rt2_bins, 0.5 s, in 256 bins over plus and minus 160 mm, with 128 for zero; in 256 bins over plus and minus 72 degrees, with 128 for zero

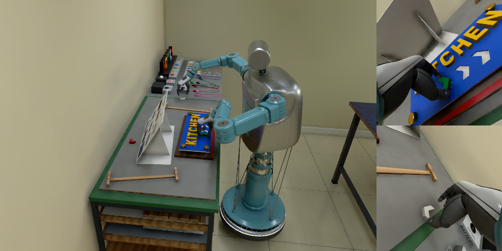R 477 -563 886, 1 0 -100, 96 27 0, 35, tips 15 12 124, 15 81 125, 6 43 74. L 400 40 896, 0 0 -100, -98 20 0, 23, tips 15 -19 125, 15 -69 125, 7 -45 63. Base. Camera 649 1515 1820, -9 -86 -50, -100 9 2

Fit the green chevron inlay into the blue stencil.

0 128 128 128 128 128 128 161 128 128 128 128 128 128 128 128 128 128 128 140 128 128 127 178 128 131 128 128 123 128 128 128 133 128 128 128
